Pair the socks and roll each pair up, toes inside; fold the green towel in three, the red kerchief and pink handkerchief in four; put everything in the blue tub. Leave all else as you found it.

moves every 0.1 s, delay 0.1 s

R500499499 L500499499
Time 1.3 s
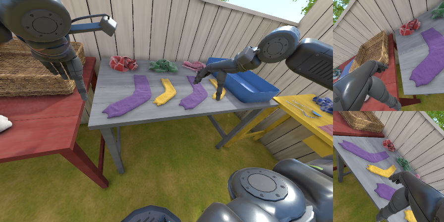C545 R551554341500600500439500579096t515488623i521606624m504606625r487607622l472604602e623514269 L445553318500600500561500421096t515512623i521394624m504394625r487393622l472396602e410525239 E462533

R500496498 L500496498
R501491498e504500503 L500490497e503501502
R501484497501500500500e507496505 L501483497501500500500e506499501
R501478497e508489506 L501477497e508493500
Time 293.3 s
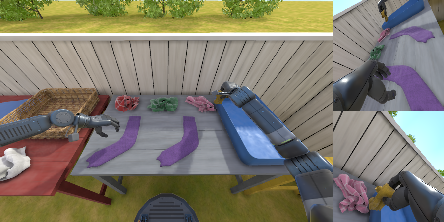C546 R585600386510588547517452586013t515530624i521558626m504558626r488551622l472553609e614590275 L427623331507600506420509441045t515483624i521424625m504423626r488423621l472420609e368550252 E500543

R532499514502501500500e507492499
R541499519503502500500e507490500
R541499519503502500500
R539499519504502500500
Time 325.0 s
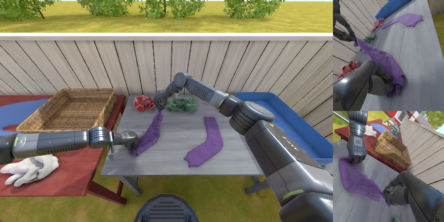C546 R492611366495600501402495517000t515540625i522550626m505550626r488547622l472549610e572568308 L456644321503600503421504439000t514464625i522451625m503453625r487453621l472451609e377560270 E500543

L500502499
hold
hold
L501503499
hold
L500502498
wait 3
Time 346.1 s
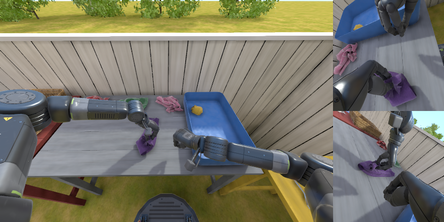C546 R514626315483597518435475571000t514540624i521549625m505549624r487551622l472553609e616589273 L478635329470593480421464450000t514462625i522447626m504447627r487453622l472452609e404551299 E500543

R496505490i500501500 L512517507505500492500
R497503494500502499500 L507513504505500493500
L502507502503500496500
Rt501504499i501501500
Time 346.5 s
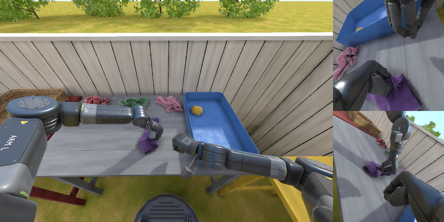C546 R513628311484597519437476574000t514540624i521549625m505550624r487551622l472553609e615593271 L484642332478597486419474448000t514462624i522446626m504446627r487453622l472452609e408557300 E500543

Lm501513493
L500499499
hold
R499499499
hold
Rt500503498i500502500
L500499499501500498500t505468484i497517492m501510494r500498500l500498500
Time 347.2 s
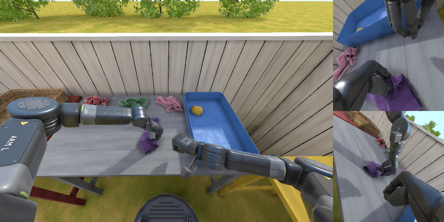C546 R513628311484597518437476574000t514540624i522549625m505550624r487551622l472553609e614593271 L484642332479597486418475448000t514462624i522446626m504446627r487453622l472452609e407558300 E500543

L500499499503500495500t502486494i498504497m500500497r500489501l499490501
L501498500505500493500t501507499i500490499m500489499r500481500l500480500
L502498501505500492500t501515500i501487499m499489499r500481500l500483500
L504498501505500492500t501518501i501485500m500486499l501487499
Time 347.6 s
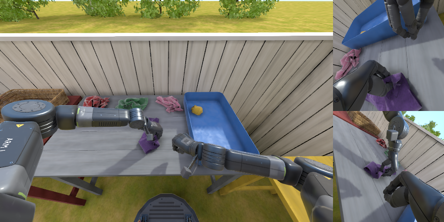C546 R513628311484597518437476574000t514540623i522549625m505549624r487551622l472553609e614593271 L485642333486599491417483447007t514462623i521441625m504440625r487440622l471438610e404559298 E500543

L505498502505500492500i500491501m500492500r500493499l501493499e493504495
L507497504505500492500t500504500i500497500m500496500
L508498505504500493500i500501500
L509498505504500494500t500498500m500501500
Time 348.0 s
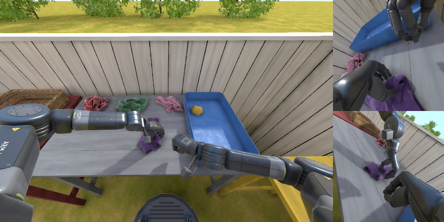C546 R513628311484597518437476574000t514540623i522549625m505549624r487551622l472553609e614593271 L487641334496600497416495446033t515478624i521430625m504430625r487430621l472429609e401561296 E500543

L510498506503500495500
L512498506503500496500
L512498507502500497500
L510496505
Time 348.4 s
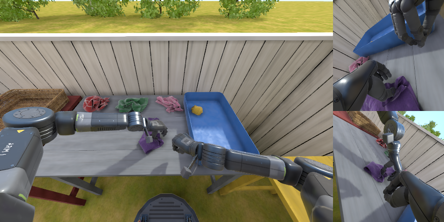C546 R513628311484597518437476574000t514540623i522549625m505549624r487551622l472553609e614593271 L492641337503600502416504446030t515476624i521431625m504431625r487430621l473428609e402564296 E500543

L506492503
L502486501501500499500
L496481497
L494483496501500499500
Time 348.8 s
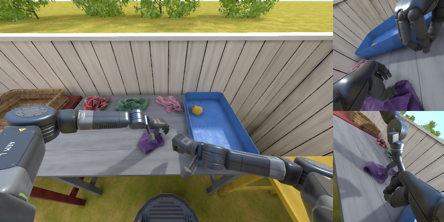C546 R513628311484597518437476574000t514540623i522549625m505549624r487551622l472553609e614593271 L494637339505600503416506446030t515476624i521431625m504431625r487430621l473428609e404563297 E500543

L496491497501500499500
hold
L500499499
hold
hold
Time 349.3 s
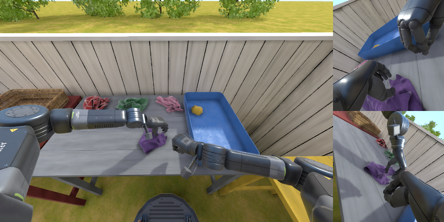C546 R513628311484597518437476574000t514540623i522549625m505549624r487551622l472553609e614593271 L493634338506600504416508446030t515476624i521431625m504431625r487430621l473428609e401561296 E500543

hold
L499499499
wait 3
L496499497t500501500i500499500m500499500l500499500
L491498495499500501500
L486497492499500502500
L483496489499500502500e489490493
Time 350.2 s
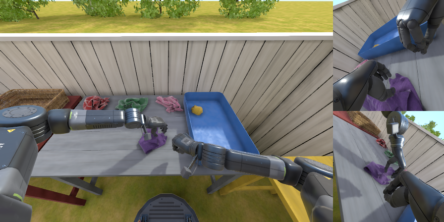C546 R513628311484597518437476574000t514540623i522549625m505549624r487551622l472553609e614593271 L491634337506600504416507446031t515476624i521430625m504430625r487430621l473427609e399561295 E500543

L482497488498500503500e487489492
L482497488498500503500
L482498488498500503500
L482498488498500503500
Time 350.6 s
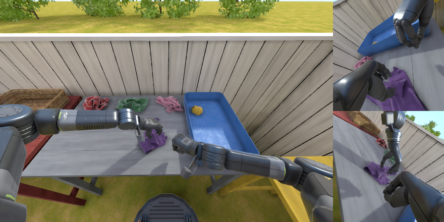C546 R513628311484597518437476574000t514540623i522549625m505549624r487551622l472553609e614593271 L484633333502600501416502446032t515477624i521430625m504430625r487430621l472427609e394558291 E500543

L482500488497500505500
L482501489496500506500
L483501489495500507500
L483502489495500507500
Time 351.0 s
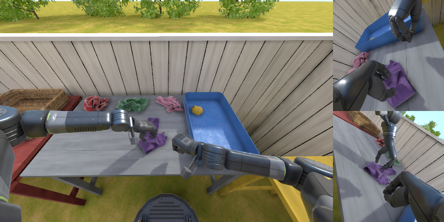C546 R513628311484597518437476574000t514540623i522549625m505549624r487551622l472553609e614593271 L476633328496600497416495446032t515477624i521430625m504430625r487430621l472427609e390555288 E500543

L486506490495500508500
L489510492494500509500
L496513497495500509500
L501515500495500509500
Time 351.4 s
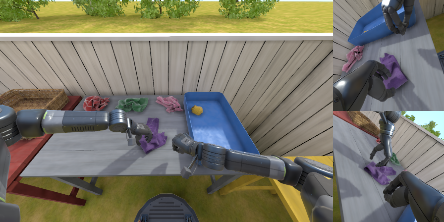C546 R513628311484597518437476574000t514540623i522549625m505549624r487551622l472553609e614593271 L470636324485598490417481447032t515477624i521430625m504430625r487430621l472427609e390554288 E500543

L509512504e520502516
L515507509
L518502511501500499500
L519501510501500498500
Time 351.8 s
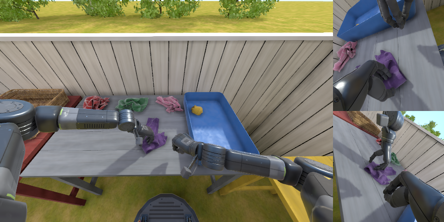C546 R513628311484597518437476574000t514540623i522549625m505549624r487551622l472553609e614593271 L472641325477596485419472448032t515477624i521430625m504430625r487430621l472427609e397555294 E500543

L519500510502500498500
L519500510502500498500
L519500509502500497500
L519501508503500495500m500499500
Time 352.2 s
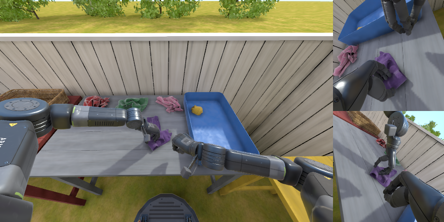C546 R513628311484597518437476574000t514540623i522549625m505549624r487551622l472553609e614593271 L480641330479597487418475448032t515477624i521430625m504430625r487430621l472427609e403557298 E500543

L518502509504500494500i500499500
L518502508505500493500e507506503
L514501506504500494500
L510501504503500495500
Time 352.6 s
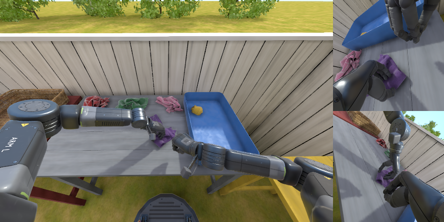C546 R513628311484597518437476574000t514540623i522549625m505549624r487551622l472553609e614593271 L488642334487599492417485447031t515477624i521430625m504430625r487430621l472427609e407560300 E500543

L505501502i500499501m500498501
hold
hold
Li500498500
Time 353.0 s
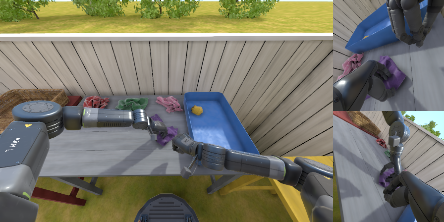C546 R513629311484597518437476574000t514540623i522549625m505549624r487551622l472553609e614593271 L491643336491599494416490446032t515477624i521430626m504430625r487430621l472427609e408561300 E500543

hold
L500500500
L501497500499498502500
L502494500498496504500
L507493503498494503500
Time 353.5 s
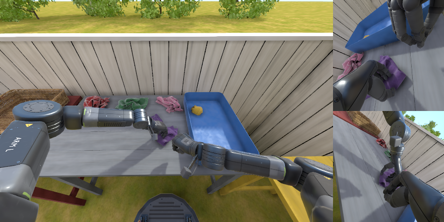C546 R513629311484597518437476574000t514540623i522549625m505549624r487551622l472553609e614593271 L491642336490599493417488445032t515477624i521429625m504429625r487430621l472427609e408561300 E500543

L511493506499492502500
L513495509499492502500i500501500m500501500
L514497511500493501500
L514499512501495499500
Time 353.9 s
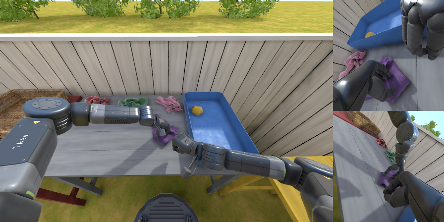C546 R513629311484597518437476574000t514540623i522549625m505549624r487551622l472553609e614593271 L496640339488599490424484437033t515477624i521429626m504429626r487430621l472427609e413560303 E500543

L513499511502496498500
L513499511502496498500
L513500511503496497500
L513502511504497496500
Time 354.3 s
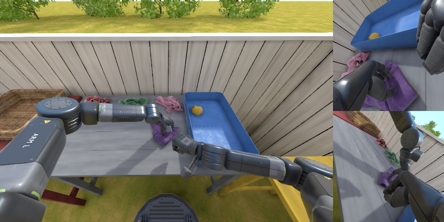C546 R513629311484597518437476574000t514540623i522549625m505549624r487551622l472553609e614593271 L501640343490599491428487432032t515477624i521430625m504430626r487430621l472427609e419562305 E500543

L513503510505498495500
L510502508505498495500
L506502505504499496500
L503501502
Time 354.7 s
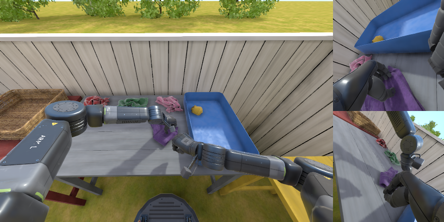C546 R513629311484597518437476574000t514540623i522549625m505549624r487551622l472553609e614593271 L507642348497600497430496429032t515477624i521430625m504430626r487430621l472427609e422565305 E500543

L501500500501500499500
Ri500501500
hold
L499499499
L499501499502500498500e497500499
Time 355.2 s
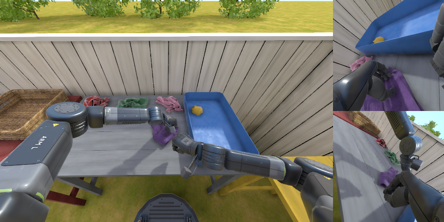C546 R513629311484597518437476574000t514540623i521549625m505549624r487551622l472553609e614593271 L507642349498600499430498429032t515477624i521430625m504430626r487430621l472427609e422567305 E500543

L498502499503499497500
L498503498503499497500
L499503498502500498500
hold
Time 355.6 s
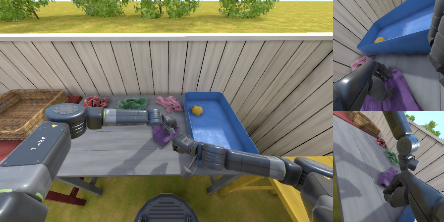C546 R513629311484597518437476574000t514540623i521548625m505549624r487551622l472553609e614593271 L507643349502600502430502428032t515477624i521430625m504430626r487430621l472427609e420568304 E500543

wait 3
L499501499
Ri501502500
L499502499
Lt501500501
hold
L500502500
Lt501501500
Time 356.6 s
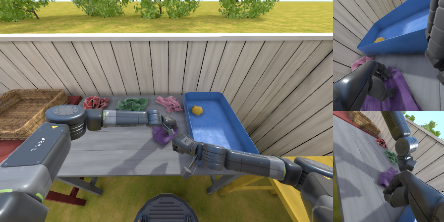C546 R513629311484597518437476574000t514540623i522548625m505549624r487551622l472553609e614593271 L507644349502600503430503429032t515476624i521430625m504430626r487430621l472427609e420568304 E500543

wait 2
Ri500502500 Lt502500500
hold
Lt501497500i500503500m500503500r500502500l500503500
L498502498t500495500i500505500m500506500r500504500l500505500
Li500505500l500505500
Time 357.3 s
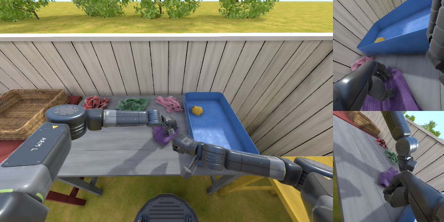C546 R513629311484597518437476574000t514540623i522548625m505549624r487551622l472553609e614593271 L507644349502600502430503429031t515477625i521431626m504431626r487431621l472429609e420568304 E500543

L498503498t500495500i500506500m500506500r500504500l500505500
L498503497t500494500i500506500m500506500r500504500l500505500
L497503497i500506500m500506500r500504500l500505500
L497503498t501494500i500506500m500506500r500504500l500504500
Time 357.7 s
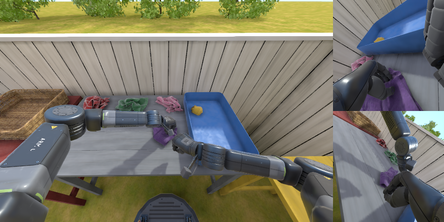C546 R513629311484597518437476574000t514540623i522548625m505549624r487551622l472553609e614593271 L507644349502600502430503429019t514472625i521438626m504439626r487436621l472435609e420569304 E500543

L497502498t501494500i500506500m500506500r500504500l500504500
L497503498t501494500i500506500m500506500r500504500l500504500
L497503498t501493499i500507499m500506499r500504500l500504500
L497503497t500493499i500507499m500507499r500504500l500504500
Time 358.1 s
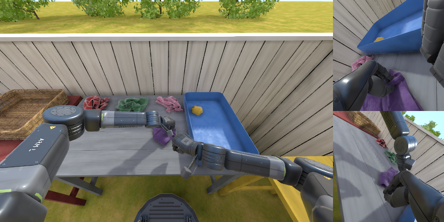C546 R513629311484597518437476574000t514540623i522548625m505549624r487551622l472553609e614593271 L506644348502600503430503429008t515468625i521445626m504445626r487441621l472440609e419569304 E500543

L497503497t500493499i500506499m500507499r500504500l500505500
Lt500498499i500506499r500504500l500505500
L498503498t501491497i499505498m500504498r500508500l500507500
L497503498t502477492i498512495m501508496r500508500
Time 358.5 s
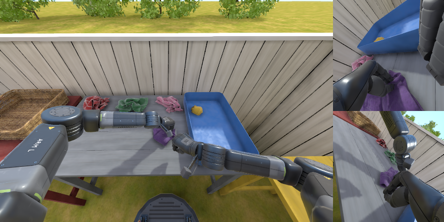C546 R513629311484597518437476574000t514540623i522548625m505549624r487551622l472553609e614593271 L505644347502600503430504429003t515466625i522449626m504449627r487446621l472446609e418569303 E500543

Lt504464484i498517492m501511494l501504500
L498502498t505461482i498519491m501511494
Lm501511494
Li498522490m502512494
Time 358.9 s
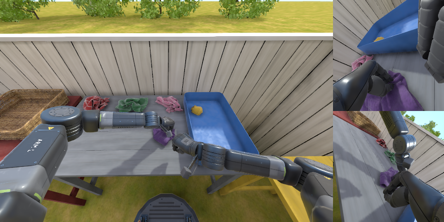C546 R513629311484597518437476574000t514540623i522548625m505549624r487551622l472553609e614593271 L505644347502600503430503429000t514464625i521449626m502450626r487453621l473451609e417569303 E500543

Lt505463482
Lt505463481
Lt505462481
L498501499
L497496499499500501500
L496489499497500502500
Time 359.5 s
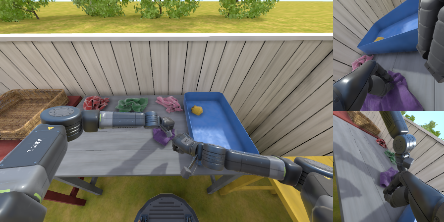C546 R513629311484597518437476574000t514540623i522548625m505549624r487551622l472553609e614593271 L505644347502600502430503429000t515464625i522449626m502450626r487453621l473451609e417569303 E500543

L494481500495500504500
L492476500495500505500
L490475497495502505500
L488476494495503505500
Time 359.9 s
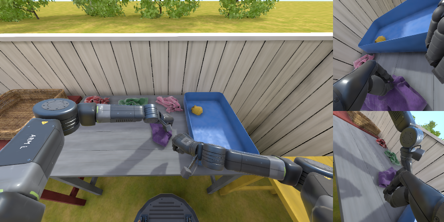C546 R513629311484597518437476574000t514540623i522548625m505549624r487551622l472553609e614593271 L502636346496600496430495429000t514463625i522449626m502450626r487453621l473451609e417562304 E500543

Ri500502500 L486479490495503505500
L485482486496503505500
L484485484496503505500e491483497
L483488482496503505500
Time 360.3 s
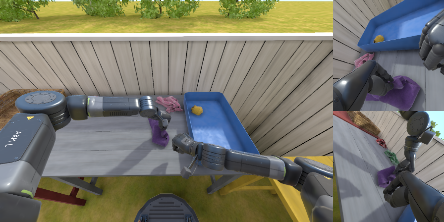C546 R513629311484597518437476574000t514540623i522548625m505549624r487551622l472553609e614593271 L496628342489599490428485433000t514463625i522449626m502450626r487453621l473451609e414555303 E500543

Ri501502500 L482494481495503505500
L481498481495503505500
L481500482496503504500
L481501482496503504500
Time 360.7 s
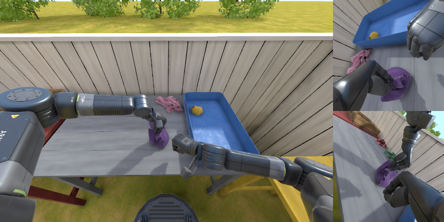C546 R513629311484597518437476574000t514540623i522548625m505549624r487551622l472553609e614593271 L489626335482597485426477437000t514463625i522449626m502450626r487453621l473451609e409550301 E500543

L481502482497503505500
L480502482497503505500
L480502483496503504500
L479503484496503504500
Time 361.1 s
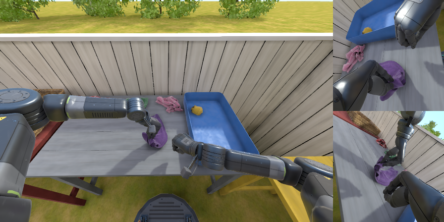C546 R513629311484597518437476574000t514540623i522548625m505549624r487551622l472553609e614593271 L480627327475595481425468442000t514463625i522449626m502450626r487453621l473451609e404549298 E500543

L479504485496503505500e491496494
L478504486496504505500e491494494
L478504487497504505500
L477505487497504505500
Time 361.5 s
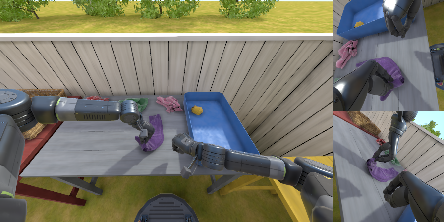C546 R513628311484597518437476574000t514540623i522548625m505549624r487551622l472553609e614593271 L471629321468592477425460447000t514463625i522449626m502451626r487453621l473451609e399548295 E500543

L478503488496504506500
L479503488496505506500
L483502490497504505500
L488501493498503503500
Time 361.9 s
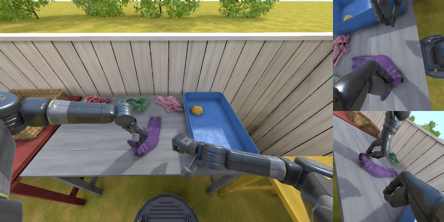C546 R513628311484597518437476574000t514540623i522548625m505549624r487551622l472553609e614593271 L461630316459588475425452454000t514463625i522449626m502451626r487453621l473451609e395547292 E500543

L494500497
hold
Ri500502500
hold
L501499499500500501500
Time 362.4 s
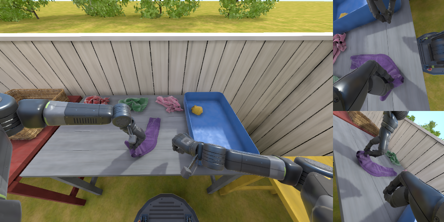C546 R513628311484597518437476574000t514540623i522548625m505549624r487551622l472553609e614593271 L459631315457587474425450456000t514463625i522449626m502451626r487453621l473451609e394547291 E500543

L501499499498499503500
L501499500496499505500
L501500501494498508500
L501501501493498510500
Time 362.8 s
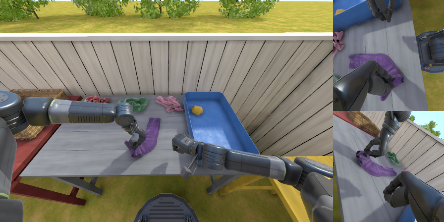C546 R513628311484597518437476574000t514540623i522548625m505549624r487551622l472553609e614593271 L459631314454584471427446457000t514463625i522449626m502451626r487453621l473451609e396547293 E500543

L501501501492498510500
L502502501492498509500
L505506504495498507500
L507509506498498503500
